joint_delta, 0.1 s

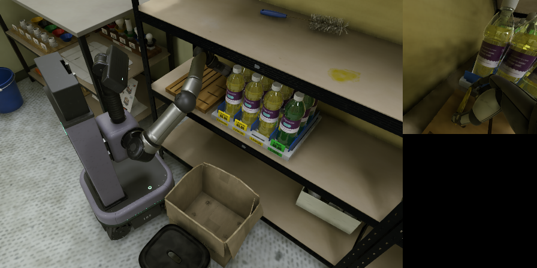R joints 131 10 66 62 83 90 -50, 637 -56 663, 56 14 -82, 25 -97 0, 39, tips 12 4 104, 13 74 105, 5 37 57, -8 34 52. Torso joints 197. Base. Camera -167 -947 1521, 39 55 -74, 82 -58 0

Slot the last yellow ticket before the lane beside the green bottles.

R539515513513516529481486t501508500i501492500m500500498r500500499 B500500500
